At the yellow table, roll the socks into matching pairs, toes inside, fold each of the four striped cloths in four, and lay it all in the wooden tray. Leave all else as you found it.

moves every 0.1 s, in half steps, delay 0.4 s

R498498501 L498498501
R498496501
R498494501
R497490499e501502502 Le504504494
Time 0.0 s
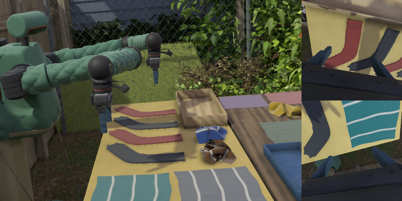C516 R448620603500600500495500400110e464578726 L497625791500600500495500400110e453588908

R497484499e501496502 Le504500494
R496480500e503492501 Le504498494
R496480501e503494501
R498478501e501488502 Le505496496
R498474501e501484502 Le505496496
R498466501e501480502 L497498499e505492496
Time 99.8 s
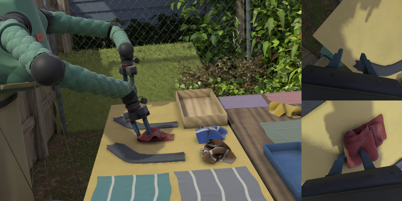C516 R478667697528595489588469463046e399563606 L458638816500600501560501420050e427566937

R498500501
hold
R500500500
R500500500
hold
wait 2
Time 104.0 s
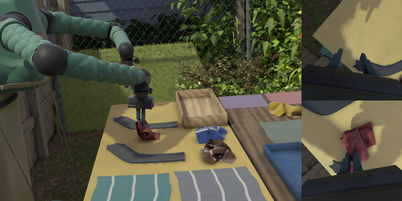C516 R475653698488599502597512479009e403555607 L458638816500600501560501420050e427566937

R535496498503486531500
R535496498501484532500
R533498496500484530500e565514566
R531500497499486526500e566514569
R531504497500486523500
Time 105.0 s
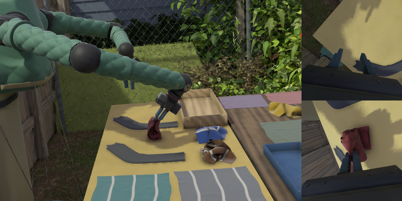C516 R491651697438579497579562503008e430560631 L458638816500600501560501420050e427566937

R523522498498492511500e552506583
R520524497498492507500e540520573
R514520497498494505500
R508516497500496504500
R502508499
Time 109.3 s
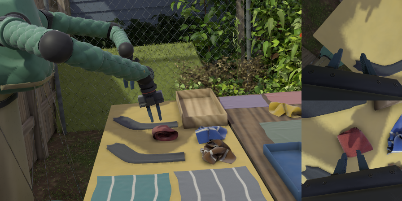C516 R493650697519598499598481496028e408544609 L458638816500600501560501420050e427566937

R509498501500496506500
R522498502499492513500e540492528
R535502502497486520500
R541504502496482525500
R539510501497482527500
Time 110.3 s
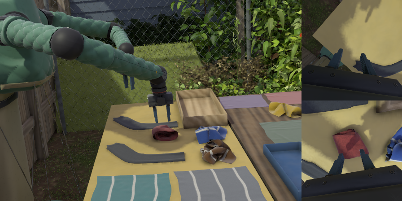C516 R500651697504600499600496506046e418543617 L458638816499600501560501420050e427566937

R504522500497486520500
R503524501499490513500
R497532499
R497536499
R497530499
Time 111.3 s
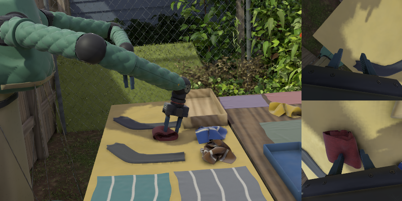C516 R508666697471595492591530528046e434552634 L458638816500600501560501420050e427566937

hold
R496500500
hold
R497500499
R498500501
R496502501
hold
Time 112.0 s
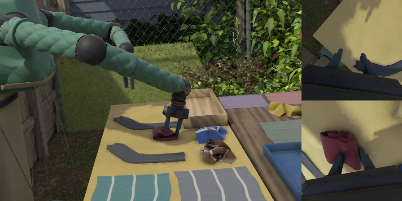C516 R508667697472596492591530528046e434553634 L458638816500600501560501420050e427566937

hold
R497498499
R497498499499500503460
R495500498494500513460
R493500498494500517460
R496500500496500512490
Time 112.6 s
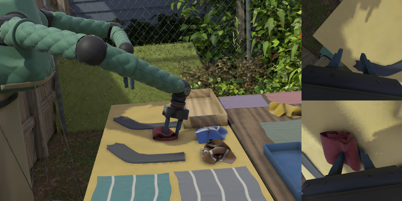C516 R508668697472596492591530528046e434553634 L458638816500600501560501420050e427566937

R497498499498500505494
R497500499
R496500500500500500493
R496498500500500500490
R497498499499500498495
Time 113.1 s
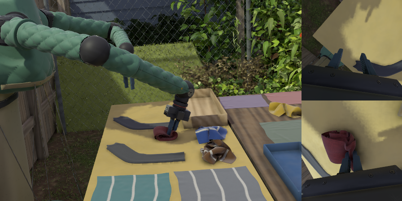C516 R507668697463592488588539527009e437555638 L458638816500600501560501420050e427566937

R499500498499500498495
R497500499500500500494
hold
hold
hold
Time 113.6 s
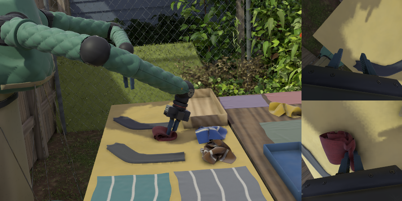C516 R507668697462592488588539527012e437555639 L458638816500600501560501420050e427566937

hold
R497490499502502493500
R497480499504506488500
R496470500506508481500
R492462501506510476500
R490460502507510474500
R489462500507510474500e470480464
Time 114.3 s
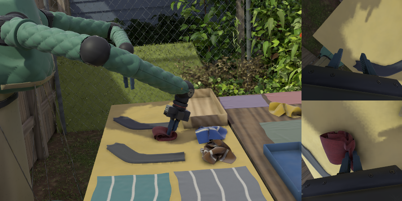C516 R507668697463592488588539527009e437554638 L458638816500600501560501420050e427566937

R485466499505512475500
R483466500504512475500
R479466501504514475500
R475468501503514473500
R468472499503514473500
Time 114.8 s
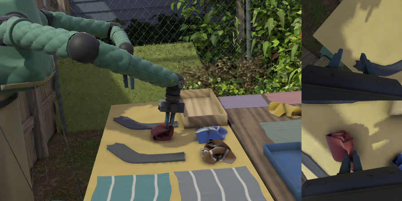C516 R505660697482598496596518521008e428549626 L458638816500600501560501420050e427566937

R466474500503516473500
R465482502503516473500
R467492504500516472500
R465500502498516473500
R461504504498516473500e475516486
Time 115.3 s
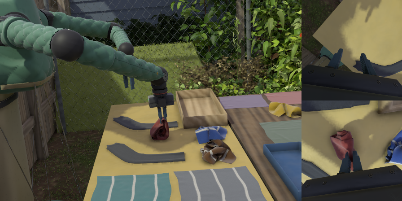C516 R500652697506600500599494509008e415544614 L458638816500600501560501420050e427566937

R461506504498516473500e479518489
R461508504498516471500
R463510503496516472500
R465510504497518474500
R470512505496516478500
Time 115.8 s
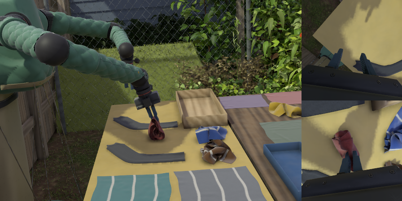C516 R492650697528596498596472495008e404546606 L458638816500600501560501420050e427566937

R472514504495514481500
R472518504496514482500
R472522504496514484500
R472528506494514485500
R477528506494512485500e520534518
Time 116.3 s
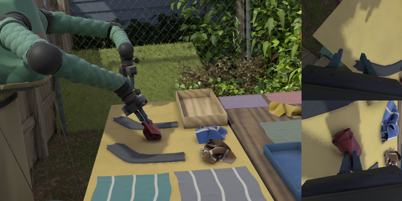C516 R482654698551586489584448482008e398553603 L458638816500600501560501420050e427566937

R482524504495510487500
R488514502497508491500
R492506501
hold
R498498501
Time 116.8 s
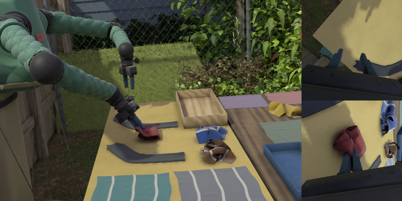C516 R475661699560577479573436474008e399562606 L458638816500600501560501420050e427566937

hold
hold
hold
hold
R499498503
hold
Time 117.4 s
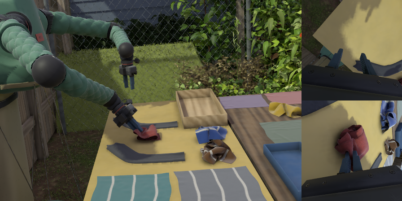C516 R474663699563574476569433473008e400565607 L458638816500600501560501420050e427566937

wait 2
R494492500500498500500
R488486502
R482484504500496500500
R477486508499494498500
R475492507
R477500506500496500500
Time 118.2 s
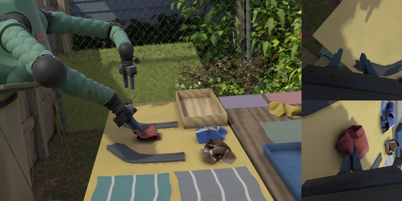C516 R474663699563574477569433473008e399565607 L458638816500600501560501420050e427566937

R477506506500496500500
R477510506500496500500
R479510508500496500500
R485508506e508502505
hold
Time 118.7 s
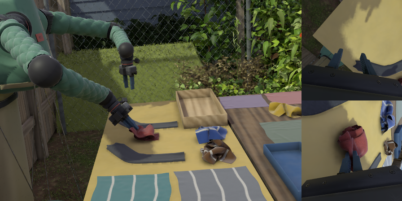C516 R469661700564574479570433476008e397564605 L458638816500600501560501420050e427566937

hold
hold
R496496501500500500520
R492492503
R487486505
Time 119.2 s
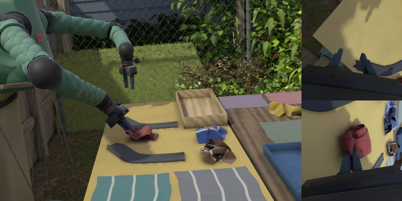C516 R465663701564574481571433478008e396565605 L458638816500600501560501420050e427566937

R477478508501500502500
R471474509502500506500
R476474509502498510500
R487474505504498516500
R496470501506496521500
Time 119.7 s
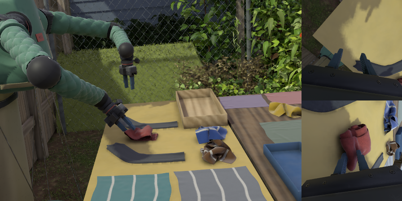C516 R463662702564574481571433478028e396565605 L458638816500600501560501420050e427566937

R500468500508494527500
R502466499509494531500
R504468499509494531500e510454498
R506472498507494531500e513460500
R506478500507494531500e517470505
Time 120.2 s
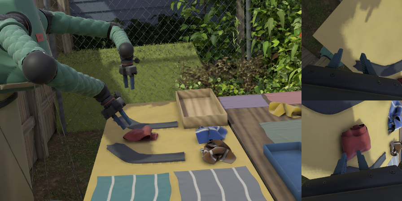C516 R459655703554583485580444477028e393560602 L458638816500600501560501420050e427566937

R508486499507492530500
R510494498506492528500
R516496496505492526500
R520498497505492524500
R526498497503492525500
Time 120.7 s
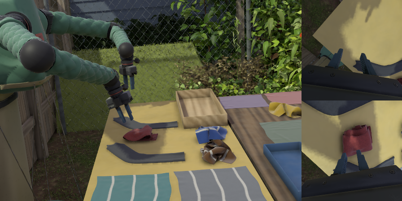C516 R461649702529596494593471479028e394550601 L458638816500600501560501420050e427566937

R532498495503492525500
R536500493503492525500
R538500494503492525500e550498531
R544502492503492525500e553498534
R546502492504492522500e554500537
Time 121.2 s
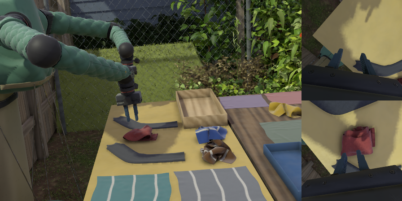C516 R467649701506600499599494486028e399546603 L458638816500600501560501420050e427566937

R536502493503494518500e543504531
R525500497500496513500
R512500498500498506500
R504498499
hold
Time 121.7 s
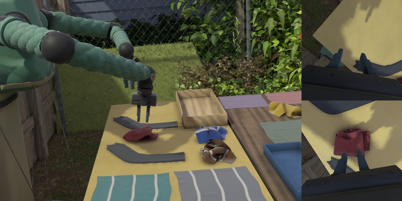C516 R478650699484599501598516493028e409545610 L458638816500600501560501420050e427566937

hold
R503502503501500504514
R508510505501500508500
R511516507500500511500
R511522507501500515500
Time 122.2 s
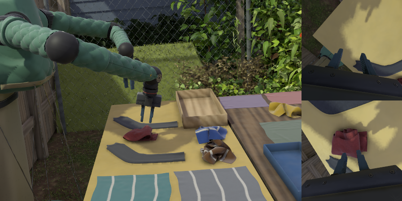C516 R481651699480598502598520495028e413546612 L458638816500600501560501420050e427566937

R508524505500500517500
R506524504500500517500
R501522502500500513500
R496526501502500510500
R494526500501500508500
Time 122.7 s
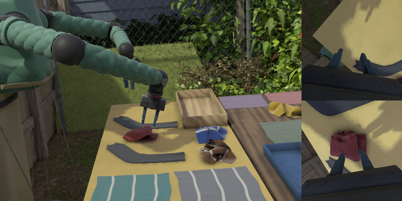C516 R483655700470595502595530495042e417548616 L458638816500600501560501420050e427566937

R494524500500500506500
R494520500500500504500e518514519
R494514502
R496504501
R496500501500500500500
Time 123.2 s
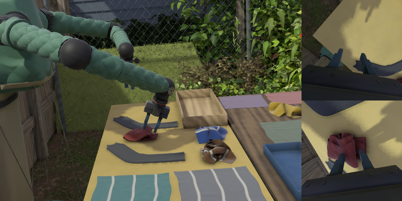C516 R484662700460592503591540495042e422554621 L458638816500600501560501420050e427566937

hold
hold
R498498501500500500460
R496500500500500500460
R494502500500500500460
R494502500500500500461
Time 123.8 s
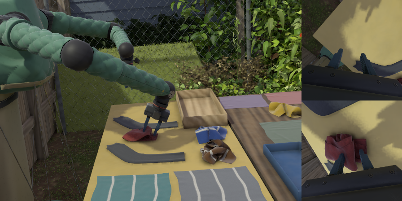C516 R483665700458591503591542495042e423555623 L458638816500600501560501420050e427566937

R494502502
R494504500
R494506500
hold
hold
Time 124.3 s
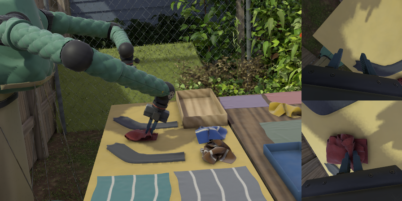C516 R482666700458591503591542495009e423555622 L458638816500600501560501420050e427566937

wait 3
R496492501
R496482501500502500500
R494472500
R490468502500504500500
R488466502500504500500
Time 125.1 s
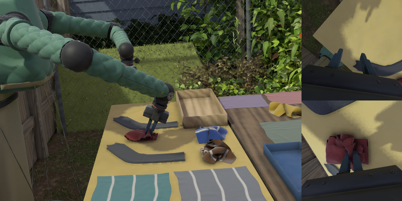C516 R482667700458591503591542495009e423556622 L458638816500600501560501420050e427566937

R485468501500504500500e502488499
R482472503500504500500
R478474504500504500500
R474478503501504502500
R472480504501504502500
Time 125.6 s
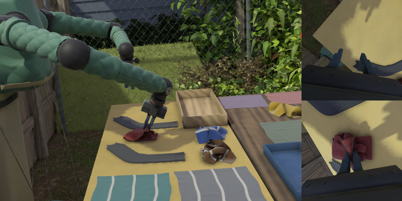C516 R480661701459591504591542493009e420553620 L458638816500600501560501420050e427566937

R474486505
R478490504500502500500
R488494502
hold
R498496501
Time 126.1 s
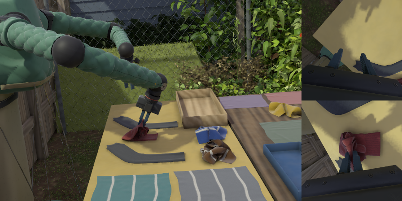C516 R475655701459591505590542490009e417550616 L458638816500600501560501420050e427566937

hold
hold
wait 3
R492496501
R482494503499500503500
R474494503
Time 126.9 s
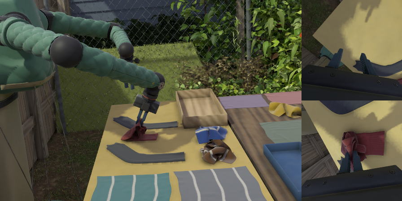C516 R472654701459591506590542489009e415550615 L458638816500600501560501420050e427566937

R469494503
R467494502501502504500e497502499
R467494502
R467496504501500504500
R467500504500500506500
R467502504502500510500
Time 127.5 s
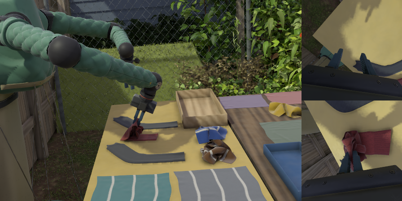C516 R468653702458590505590543489009e413550613 L458638816500600501560501420050e427566937

R463506503500500513500
R465510502501500515500
R474514503502500516500e518512515
R488516502503500520500
R500516500503500526500
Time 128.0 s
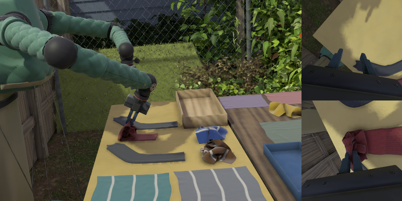C516 R459653702453588507587547489009e411550611 L458638816500600501560501420050e427566937

R510518498505500530500
R515518501505500530500
R518518497503500525500
R518518497501498521500
R516512498501498515500
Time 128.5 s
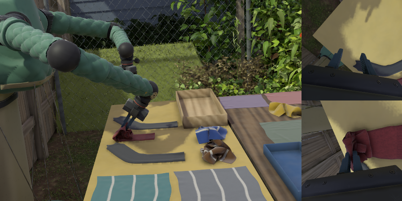C516 R455658702439579508578562490009e414554614 L458638816500600501560501420050e427566937

R513508500502500510500
hold
hold
hold
hold
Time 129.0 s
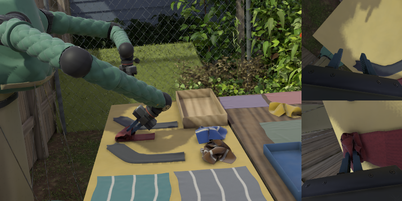C516 R460663702423564510563577493009e422561623 L458638816500600501560501420050e427566937

R506496498498500501520
R514494497e520498518
R525492497499500496500
R531492497500500494500
R533490496499500492500
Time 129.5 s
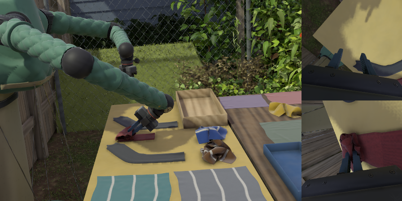C516 R461663702422562510562578493009e422562624 L458638816500600501560501420050e427566937

R528490496498500490500
R525488497498500484500
R520486497496500478500
R518480497496500472500e497474491
R515476499497500469500
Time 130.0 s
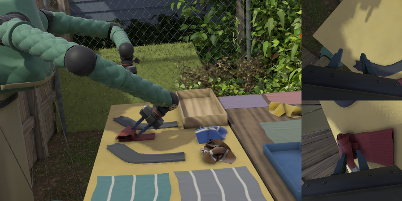C516 R468662701425565510565576492029e425561626 L458638816500600501560501420050e427566937

R512474498496500467500
R510476498496500465500
R506478498494500466500
R498482501495500468500
R488486502496500465500
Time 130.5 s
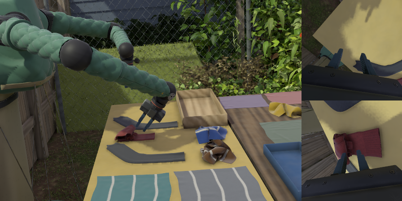C516 R474658700442581508580559490029e422555622 L458638816500600501560501420050e427566937

R482486503496500467500e472482476
R480490503497500474500
R484492504497500482500
R491496503
hold
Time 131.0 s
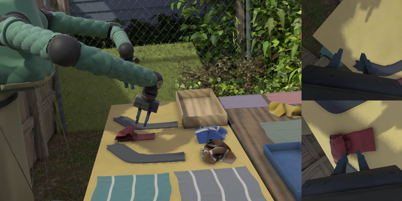C516 R473654700469595504594531489029e414549613 L458638816500600501560501420050e427566937

R498498501
hold
hold
hold
R496496501
